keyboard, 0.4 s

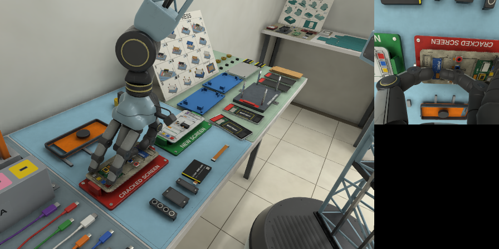R -86 448 518, -1 100 -2, -57 -2 -82, 11, tips 0 -18 157, 30 119 161, 0 16 160, -30 119 161. Camera 1285, 5 56 83, 100 -10 0

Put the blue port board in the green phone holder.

> d1 r13 w1 x2 index 0 -1 1 ring 0 -1 1
